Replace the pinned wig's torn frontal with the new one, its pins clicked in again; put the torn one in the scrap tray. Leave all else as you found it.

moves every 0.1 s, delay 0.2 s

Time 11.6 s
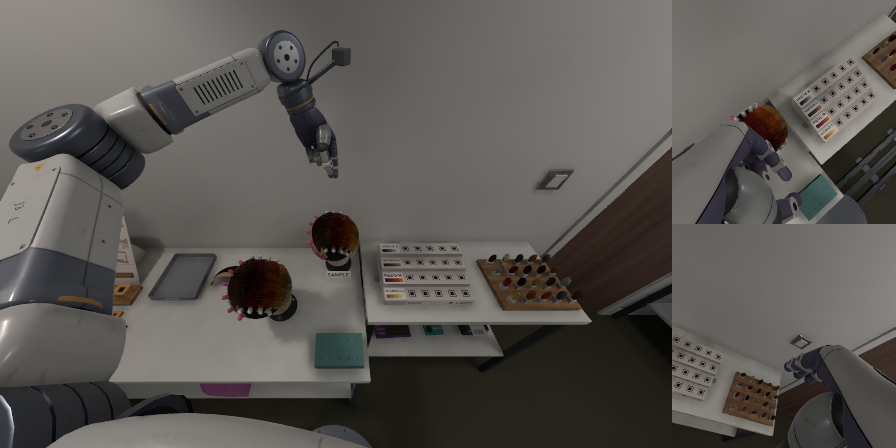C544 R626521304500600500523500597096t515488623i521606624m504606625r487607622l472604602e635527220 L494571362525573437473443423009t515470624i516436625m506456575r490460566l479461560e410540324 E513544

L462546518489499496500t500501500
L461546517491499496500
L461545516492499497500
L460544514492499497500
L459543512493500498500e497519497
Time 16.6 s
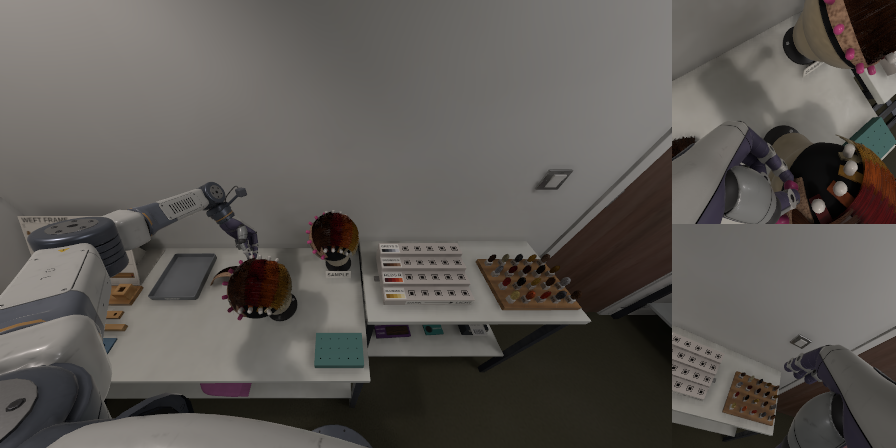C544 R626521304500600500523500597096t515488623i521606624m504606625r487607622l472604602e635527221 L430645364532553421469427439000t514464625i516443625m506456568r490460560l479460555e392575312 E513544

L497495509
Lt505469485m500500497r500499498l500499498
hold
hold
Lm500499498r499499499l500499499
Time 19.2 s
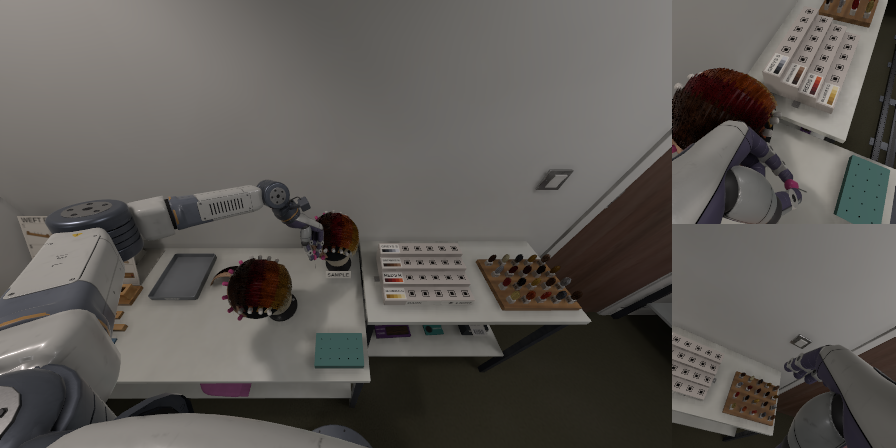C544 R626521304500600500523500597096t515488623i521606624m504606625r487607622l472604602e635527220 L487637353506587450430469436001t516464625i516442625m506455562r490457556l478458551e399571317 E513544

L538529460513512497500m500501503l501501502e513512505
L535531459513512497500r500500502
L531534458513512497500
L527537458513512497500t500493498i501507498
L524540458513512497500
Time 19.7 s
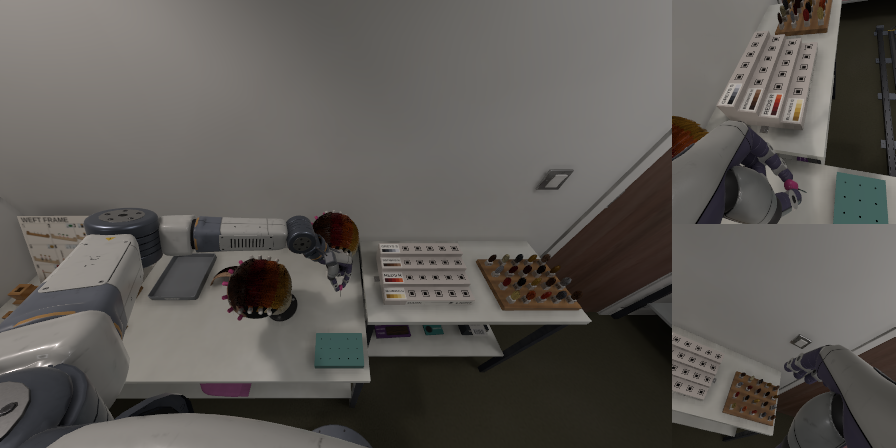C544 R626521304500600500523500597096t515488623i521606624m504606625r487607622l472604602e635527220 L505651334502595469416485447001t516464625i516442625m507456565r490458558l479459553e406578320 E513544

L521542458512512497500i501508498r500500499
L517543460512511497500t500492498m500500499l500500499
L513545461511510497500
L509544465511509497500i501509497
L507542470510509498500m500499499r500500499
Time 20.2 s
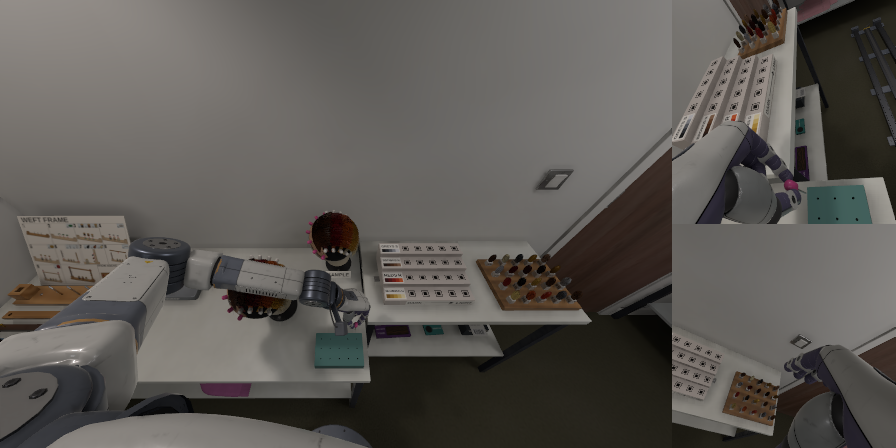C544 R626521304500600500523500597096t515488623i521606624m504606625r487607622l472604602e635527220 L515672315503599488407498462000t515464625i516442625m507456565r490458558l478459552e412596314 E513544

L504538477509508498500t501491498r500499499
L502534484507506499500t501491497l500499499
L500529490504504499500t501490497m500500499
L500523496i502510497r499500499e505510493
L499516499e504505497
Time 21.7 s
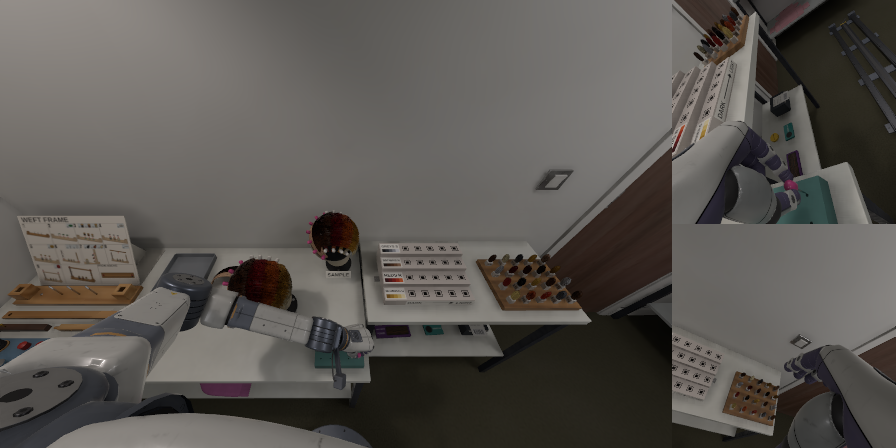C544 R626521304500600500523500597096t515488623i521606624m504606625r487607622l472604602e635527220 L517693306500600498403500474000t515464625i516442625m507455563r489457556l478458551e419609308 E513544

L500503500i502513495
L500503500t502487496
hold
L500502500
L500502500
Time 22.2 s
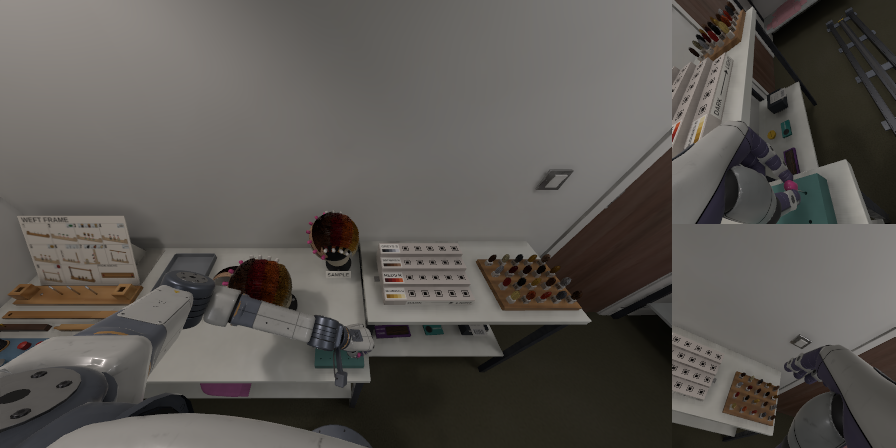C544 R626521304500600500523500597096t515488623i521606624m504606625r487607622l472604602e635527220 L517695306500600497403499474000t515464625i516443625m507455563r489457556l478458551e420609308 E513544

L500502500
L500502500
L500503500
L500505500
L500506500
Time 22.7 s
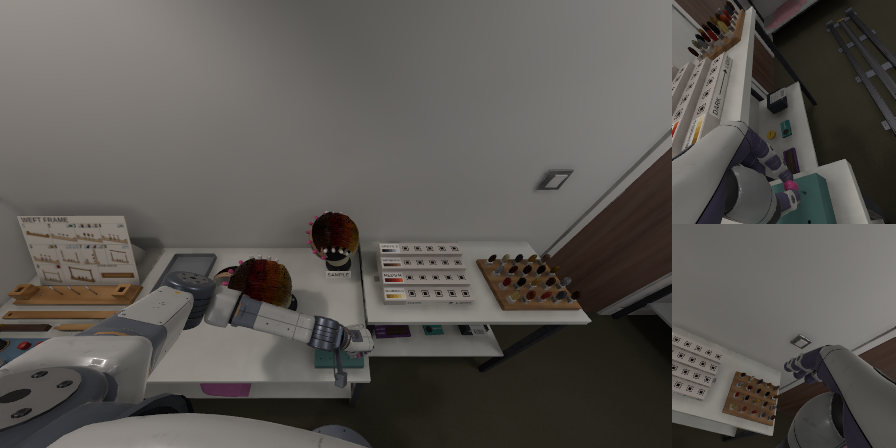C544 R626521304500600500523500597096t515488623i521606624m504606625r487607622l472604602e635527220 L517696306500600497403499474000t515464625i516443625m507455563r489457556l478458551e420610307 E513544

L500506500
L500505500
L500505500
L500506500
L500506500
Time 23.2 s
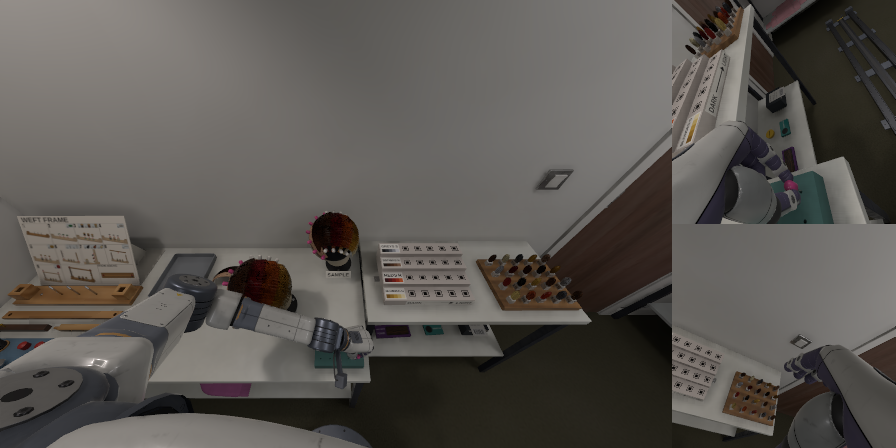C544 R626521304500600500523500597096t515488623i521606624m504606625r487607622l472604602e635527220 L517698306500600497403499474000t515464625i516443625m507455563r489457556l478458551e421611307 E513544

L500505500
L500505500
L500504500
hold
hold
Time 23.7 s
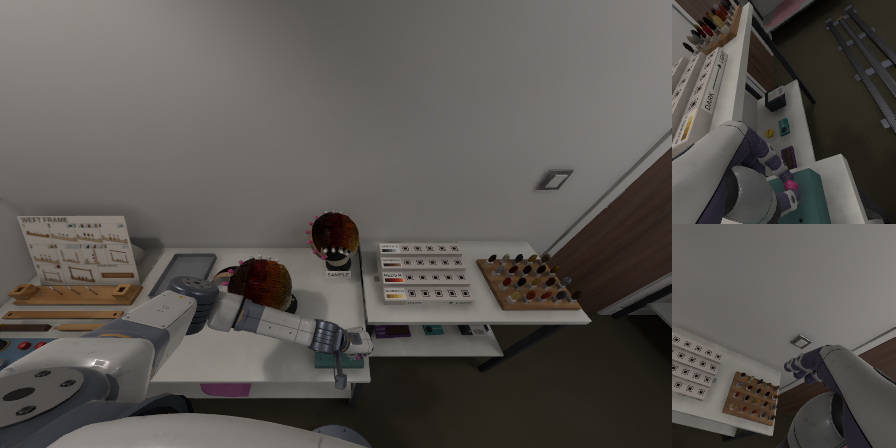C544 R626521304500600500523500597096t515488623i521606624m504606625r487607622l472604602e635527220 L517701306500600497403499474000t515464625i516443625m507455563r489457556l478458551e421612306 E513544

Lt502488496i502511496
Lt501495499i501505499
Lt500501500i500499500
Lt500503500i500497500
Lt500505500i499496500
Lt500508500i499492500m500502503r500501502l501502502
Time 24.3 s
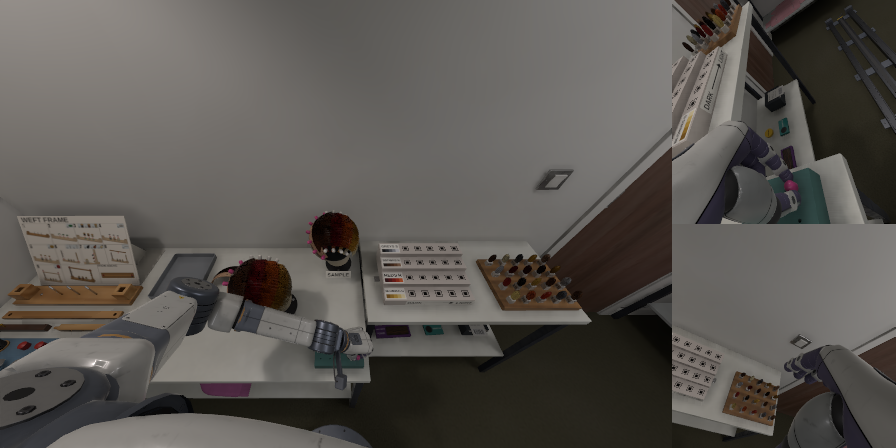C544 R626521304500600500523500597096t515488623i521606624m504606625r487607622l472604602e635527220 L517701306500600497403499474003t515466625i516441625m507455563r489457556l478458551e421612306 E513544

Lt500505500i499495500m500502504r500502506l500501503
Lm500501507r500501505l501502505
Lm500500506l500501504
Lr500500502
Lr500500502l500500502
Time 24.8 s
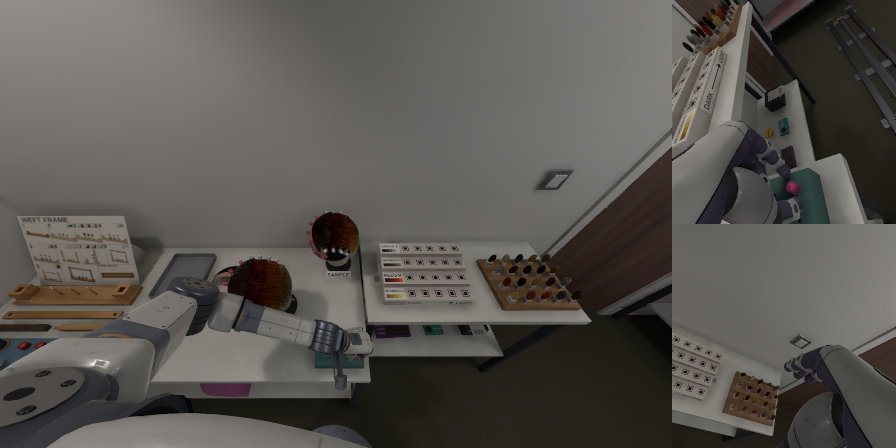C544 R626521304500600500523500597096t515488623i521606624m504606625r487607622l472604602e635527220 L517701306500600497403499474012t515472625i515434625m507457570r490459561l478460556e421612306 E513544

Lm499500502
Lr500500502l501500502
L500498500m500500502
L501494501m500499502r500500502
L501484502499499500500r500501501l501500501
L502474505
L503464512496496499500r500501501e494479517
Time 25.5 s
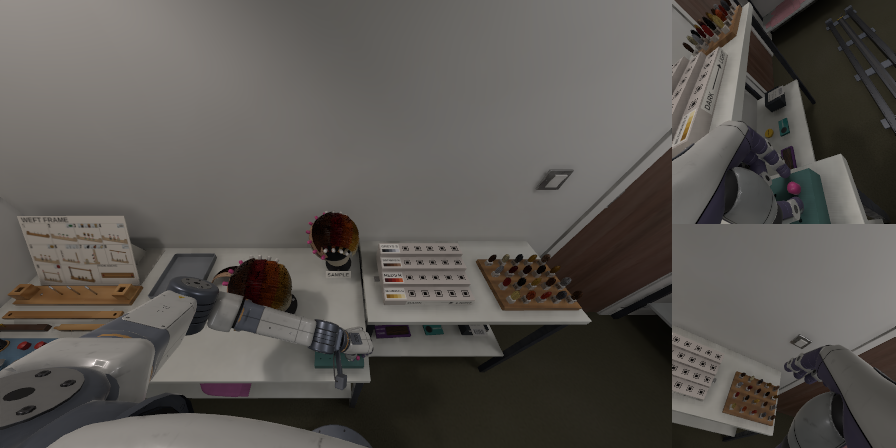C544 R626521304500600500523500597096t515488623i521606624m504606625r487607622l472604602e635527220 L517700306500600497403499474012t515473625i515434625m506457574r490459565l479461559e421611306 E513544

L503458520492492497500e493472520
L503453528488489496500e492467522
L502449533487488495500e490464521
L500448535486488495500
L497449536486487495500
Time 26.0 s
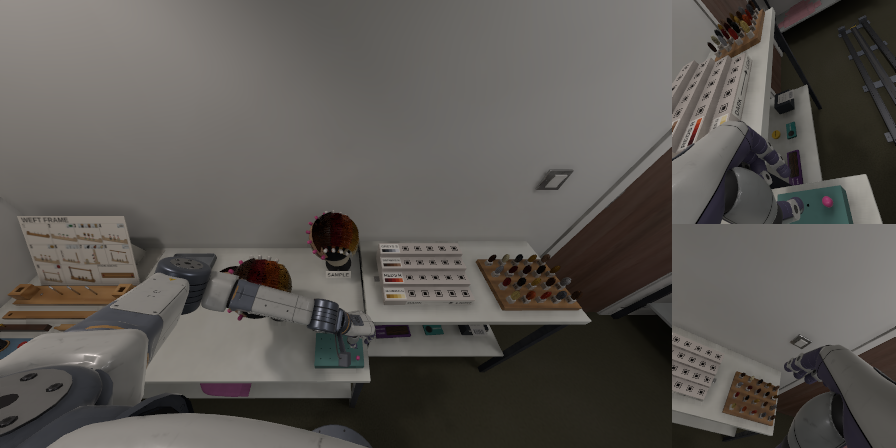C544 R626521304500600500523500597096t515488623i521606624m504606625r487607622l472604602e635527220 L518681314505599486407499463012t515473625i515434625m506456574r490460566l479461560e417598315 E513544

L494450538485486495500
L492451538485486494500
L488452539485486494500
L484454539484486494500
L480458537484486495500
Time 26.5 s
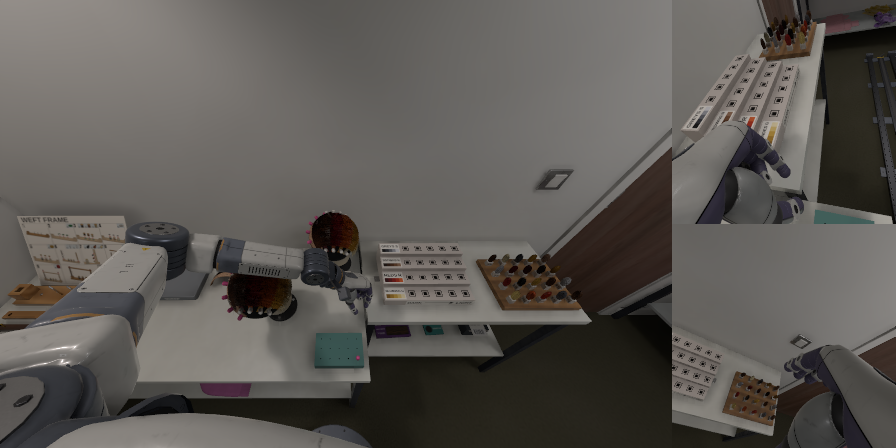C544 R626521304500600500523500597096t515488623i521606624m504606625r487607622l472604602e635527220 L517656331519592466417496444012t515473625i515434625m506456574r490460566l479461560e410581321 E513544

L477460536484486494500
L472463535484486494500
L468466534484485494500
L462469533484485495500e478490488
L457473531485486495500e477490486
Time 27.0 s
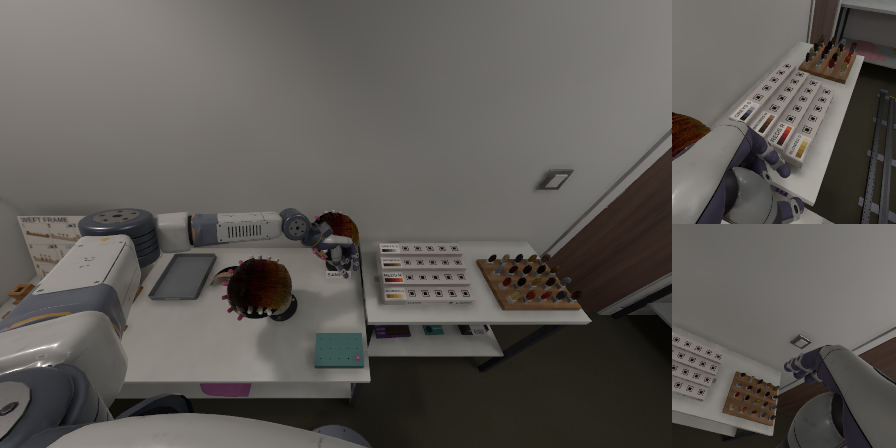C544 R626521304500600500523500597096t515488623i521606624m504606625r487607622l472604602e635527220 L506635348537578450432487428012t515473625i515434625m506456574r490460566l479461560e400575317 E513544

L450477529486486495500e477494484
L446483526486487495500e477496482
L442489522487488495500e478496482
L441494518489490495500
L439499514492493497500
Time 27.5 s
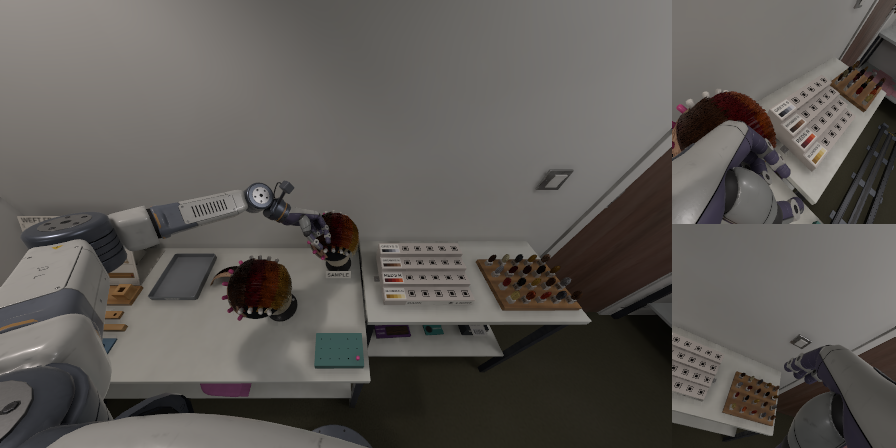C544 R626521304500600500523500597096t515488623i521606624m504606625r487607622l472604602e635527220 L484623362556561444448473419012t515473625i515434625m506456574r490460566l479461560e389572309 E513544

L439503511495496498500
L439508507
L439512504
L440516500e490499487
L441519497e492499490
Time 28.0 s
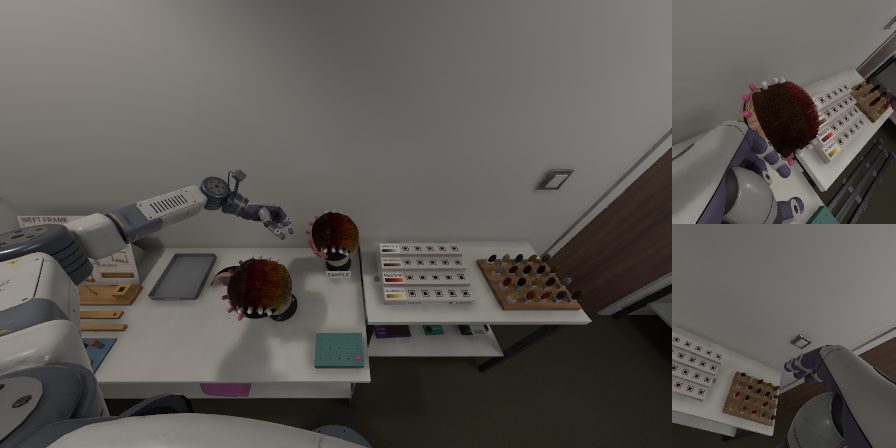C544 R626521304500600500523500597096t515488623i521606624m504606625r487607622l472604602e635527220 L455624368563553444454467417012t515473625i515434625m506456574r490460566l479461560e381572301 E513544

L445522494
L447525491
L455526489
L463526486
L480524484
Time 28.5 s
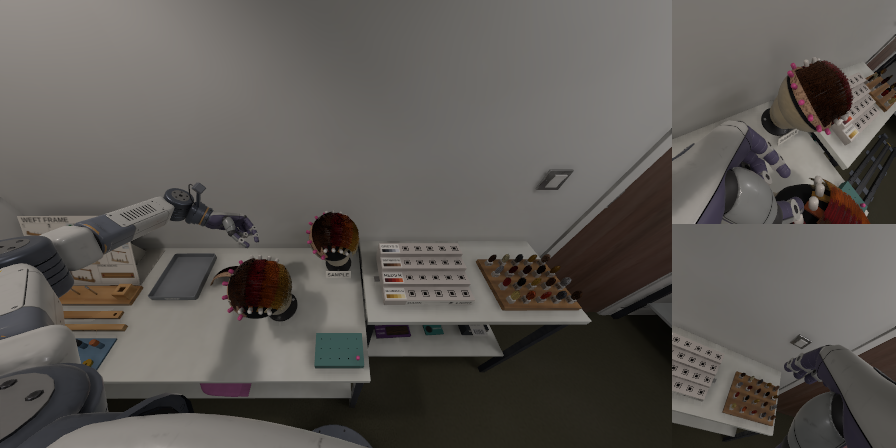C544 R626521304500600500523500597096t515488623i521606624m504606625r487607622l472604602e635527220 L428634366563553444454467417012t515473625i515434625m506456574r490460566l479461560e378574297 E513544

L496520483
L506515485
L509510488
L507506494
hold
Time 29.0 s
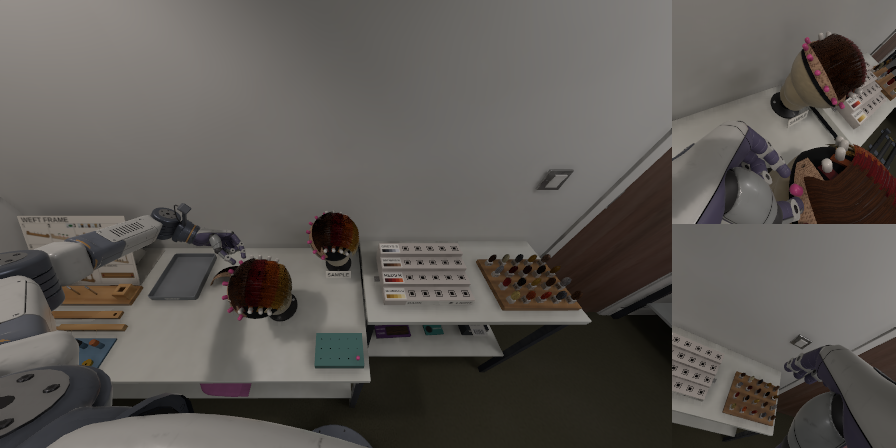C544 R626521304500600500523500597096t515488623i521606624m504606625r487607622l472604602e635527220 L422644359563553443454467418012t515473625i515434625m506456574r490460566l479461560e376576293 E513544

L500501500t500499499
hold
hold
L501499500t500495500i501505500
L501499501
Li500505500
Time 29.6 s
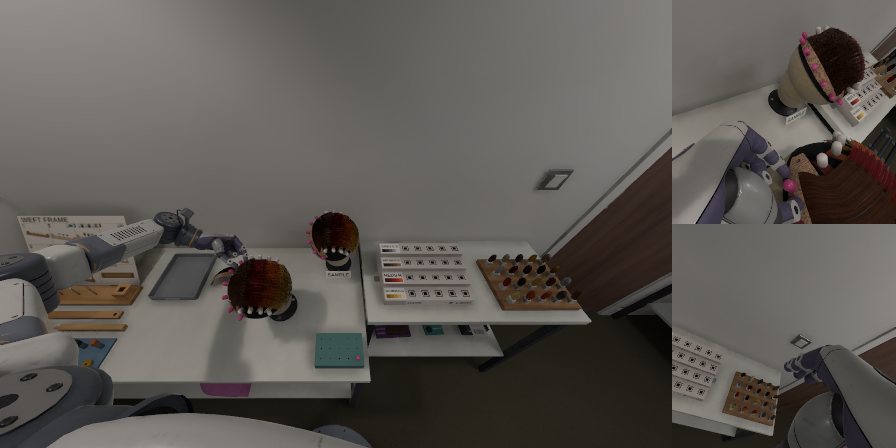C544 R626521304500600500523500597096t515488623i521606624m504606625r487607622l472604602e635527220 L423645357563553443454467418012t515472624i515435626m506456574r490460566l479461560e376576293 E513544

Lt500494500i500505500
Lt500494500i500505500
Lt500493500i501506500
Lt500492499i500500499
Lt500491499i500500499
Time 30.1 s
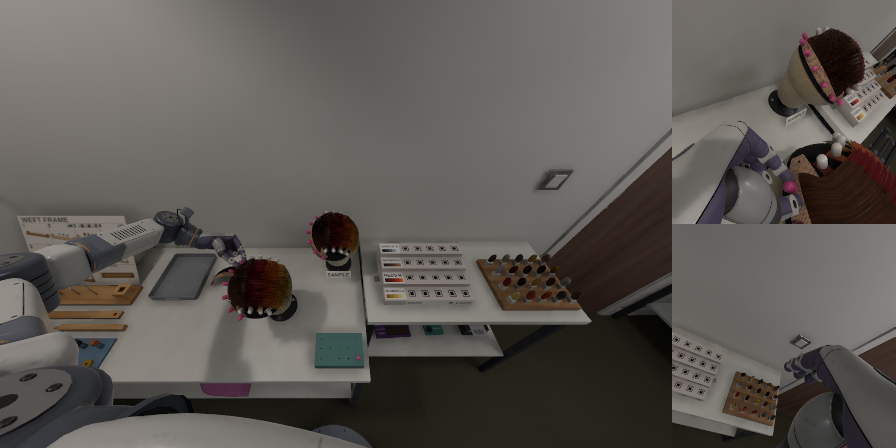C544 R626521304500600500523500597096t515488623i521606624m504606625r487607622l472604602e635527220 L423644358563553443454467418004t515468625i516442626m506456574r490460566l479461560e376576293 E513544

Lt500495499i500505499
Lt502485495i503517495m500500498r500500498l500500499
L501501500t503475489i505528488m500500497r500500497l500500497
L500500501t504467484i507533482m500500497
L499499502i506532483m500500497r500500497l501500497
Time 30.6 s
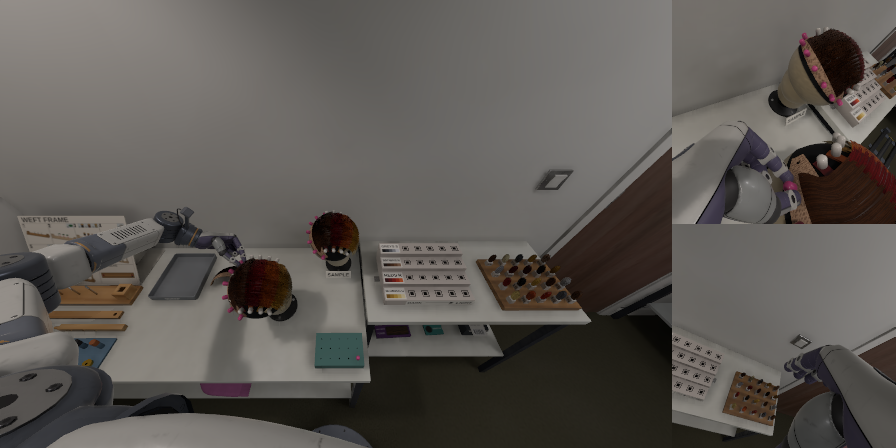C544 R626521304500600500523500597096t515488623i521606624m504606625r487607622l472604602e635527220 L423644358563553443454467418000t515464625i517443626m506456573r490460565l479461558e376576293 E513544

L497497503t504471487i505528486m500500497r500500497
L495496504500499500500t503475490i504524489m500500497l501499498
L494495506t504472488i505527487m500500497r500500497l500500498
L492494507t505469486i506530485m500500497l500500498
L492493508t506468485i505532483m500500497r500499497l500500498
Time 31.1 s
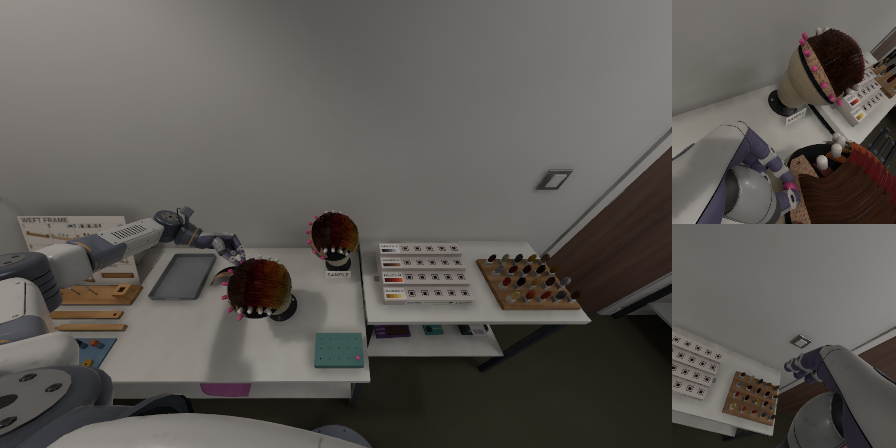C544 R626521304500600500523500597096t515488623i521606624m504606625r487607622l472604602e635527220 L423644358563553443454466418000t514464625i517444626m506456568r490460560l479460555e376576293 E513544

L492494507m500500497l500499498
L493495507m500500497r500499498l500499498
Lr500499498
hold
L498499501
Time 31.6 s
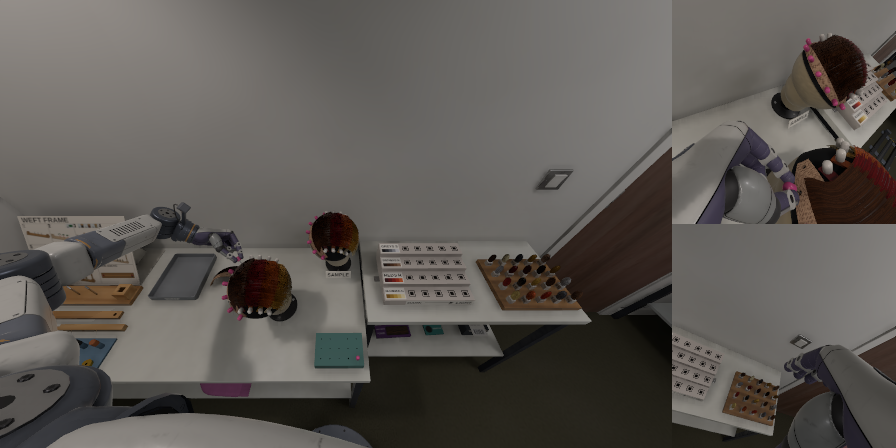C544 R626521304500600500523500597096t515488623i521606624m504606625r487607622l472604602e635527220 L421642360563553444455466417000t513464625i517444626m506456564r490459557l478459552e377576294 E513544

Lt507468485m500499499r500498499l500499499
hold
L498499501t507475490i504524489m500499498
L497498502t506483494i502516494m500499498r499499498l500499499
L496497504t505489497i501510497
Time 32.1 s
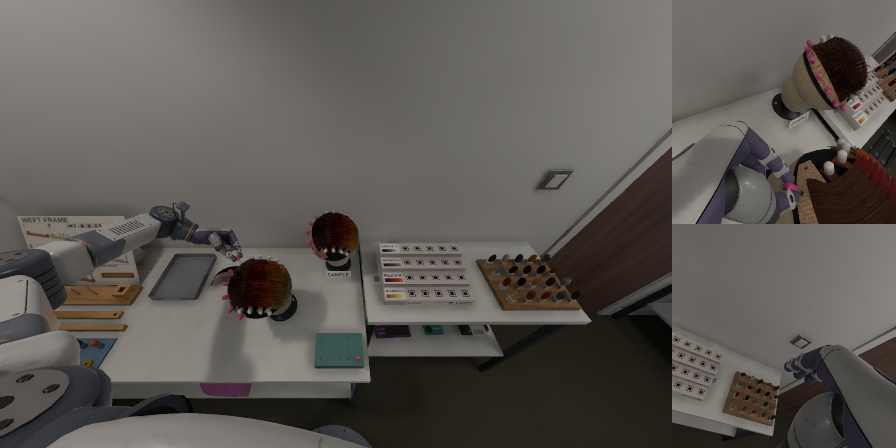C544 R626521304500600500523500597096t515488623i521606624m504606625r487607622l472604602e635527220 L420642361564553444455467417000t513464625i517444626m506455562r490457556l478458551e377576294 E513544

L495495505t504490497i501509497r500499500
L495492508501501501500t502491497m500501501r500500501l501501501
L496486511503502502500m500501502r500500502
L505480511506504503500t500491498m500501503r500501502l501501502
L517475508510507504500i501509497e496485501
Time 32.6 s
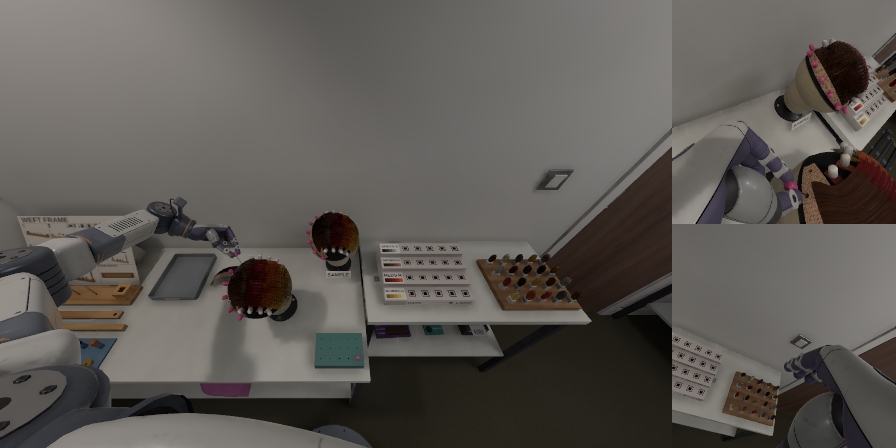C544 R626521304500600500523500597096t515488623i521606624m504606625r487607622l472604602e635527220 L418639364562554444454467417001t517465625i516443626m506455562r490457556l478458550e378575296 E513544

L530474503513509506500r500501501
L540473500515510507500m500500501l500500501
L546474496516510508500t501491497r500500501
L549477494516510507500m500501501r500500501
L551481492516511507500
